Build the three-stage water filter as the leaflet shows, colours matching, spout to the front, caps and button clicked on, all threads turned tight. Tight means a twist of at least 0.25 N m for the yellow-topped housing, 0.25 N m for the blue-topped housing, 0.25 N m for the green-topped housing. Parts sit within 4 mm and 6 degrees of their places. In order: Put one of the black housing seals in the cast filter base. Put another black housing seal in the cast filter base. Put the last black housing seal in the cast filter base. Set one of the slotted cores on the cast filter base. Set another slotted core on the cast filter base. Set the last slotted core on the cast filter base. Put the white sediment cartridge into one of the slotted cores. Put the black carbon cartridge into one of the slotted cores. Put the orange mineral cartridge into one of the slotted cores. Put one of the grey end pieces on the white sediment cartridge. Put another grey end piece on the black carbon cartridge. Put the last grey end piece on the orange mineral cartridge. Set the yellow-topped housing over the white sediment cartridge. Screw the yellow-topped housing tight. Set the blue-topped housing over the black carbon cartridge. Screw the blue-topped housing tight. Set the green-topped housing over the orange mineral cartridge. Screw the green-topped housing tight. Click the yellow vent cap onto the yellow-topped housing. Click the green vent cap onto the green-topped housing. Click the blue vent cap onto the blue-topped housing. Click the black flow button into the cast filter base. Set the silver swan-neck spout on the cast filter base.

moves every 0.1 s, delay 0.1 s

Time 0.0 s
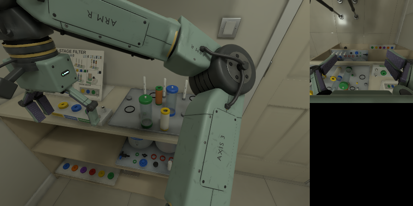C537 R450554304500600500402500518120e533529310 E511536

hold
R500498500
R500493500e500494500
R500490500e500490500
R500492500e501491500
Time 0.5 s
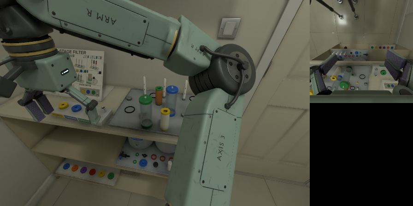C537 R450554304500600500402500518120e533530310 E511536

R500498500
hold
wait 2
B501501500
B508505500
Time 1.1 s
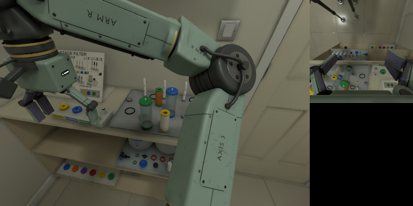C537 R450554304500600500402500518120e533529310 E511536

B519512499
B533520498
B544527497
B550530497
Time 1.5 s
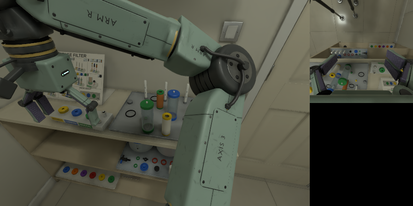C537 R450554304500600501402500518120e533529310 E511536

B554533496
B551531497
B546528497
B536522498
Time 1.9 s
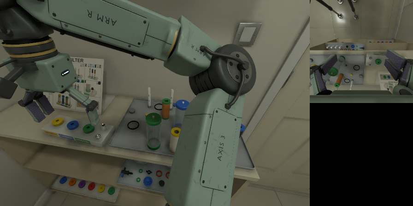C537 R450554304500600500402500518120e533529310 E511536

B525515498
hold
hold
hold
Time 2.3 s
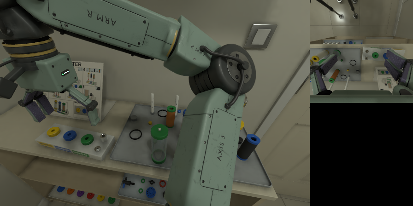C537 R450554303500600500402500518120e533529309 E511536

hold
hold
hold
hold
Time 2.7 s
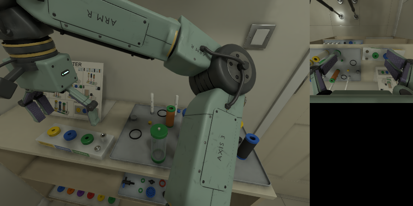C537 R450554304500600500402500518120e533529310 E511536

hold
hold
E504506
E514524
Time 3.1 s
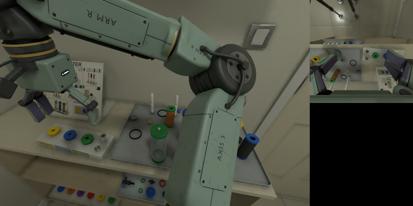C537 R450554304500600500402500518120e533529310 E511536

E526544
E531554
E525543
hold
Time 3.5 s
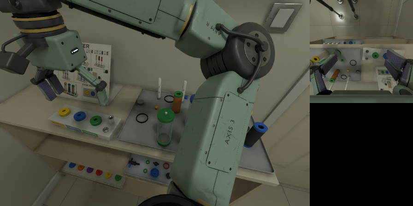C544 R456551308500600500403500526120e539526308 E515544

hold
hold
hold
hold
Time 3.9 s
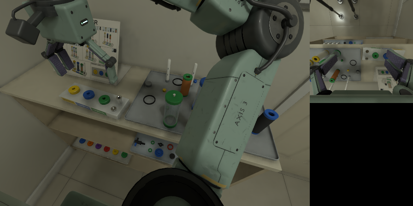C549 R461549312500600500405500530120e543524307 E518549

hold
R505509508
R511519518500500500460
R517531529500500500460
R521539537500500500460
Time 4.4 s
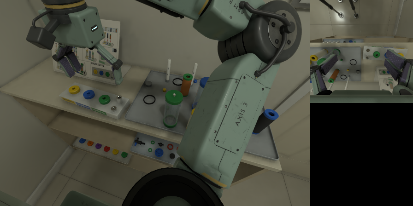C549 R463554316500600500405500530117e546527308 E518549

R524545541500500500460
R525546542500500500460
R525546542500499500460e521531501
R525545543501499500460e520516493
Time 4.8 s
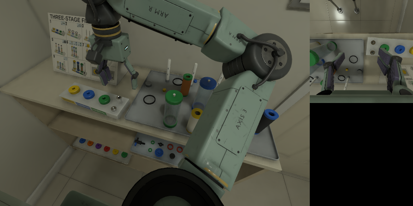C549 R473572333500600499405500530085e554540312 E518549

R525545542501500500460e518513492
R525544541501500500460e514518497
R522541537501500500460
R517534529501500500466
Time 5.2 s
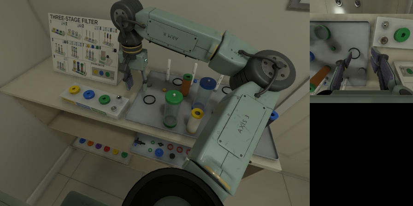C549 R483591350500600499404500529048e561549310 E518549

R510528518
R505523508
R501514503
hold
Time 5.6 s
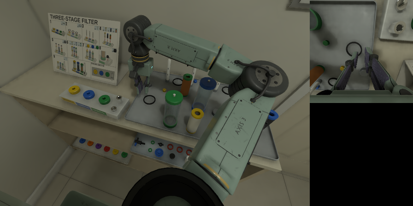C549 R487602356500600499404500530019e563556311 E518549

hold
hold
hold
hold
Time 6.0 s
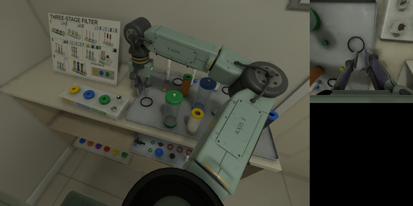C549 R487602356500600500404500530019e563556311 E518549

hold
hold
R496492496
R493486493
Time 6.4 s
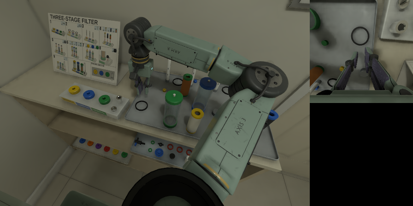C549 R487602356500600500405500530019e563556311 E518549

R493495494
R497510497
R500513499
hold
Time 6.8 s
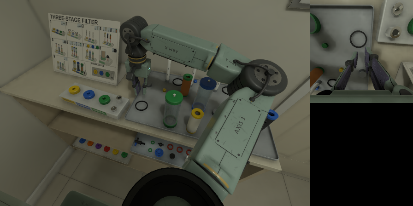C549 R484602354500600500404500530019e562555311 E518549

hold
hold
R500499500500508500500
R500497499500519500500
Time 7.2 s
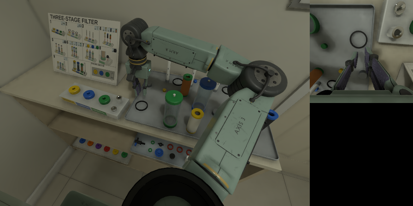C549 R485602354500600500405500530019e563556311 E518549

R500496498500531500500
R501495498500538500500
R501495498500543500500
R501495497500545500500
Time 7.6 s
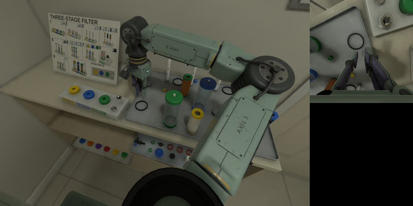C549 R485601354500600500428500569019e563552310 E518549

R501495497500545500500
R501495498500545500500
R501497498500543500500
R501500498500537500500e501501499
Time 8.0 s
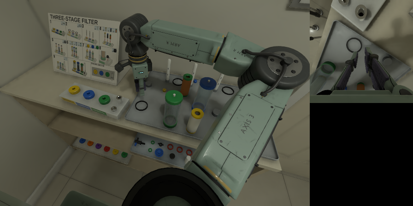C549 R485599353500600500483500598019e563545307 E518549

R501507498500527500500
R500513499500516500500e503512503
R500510500500507500500
hold
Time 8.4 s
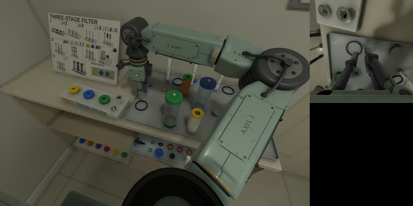C549 R485602352500600500516500599019e563546307 E518549

hold
R500500500
R500502500
R500509500
R500516501
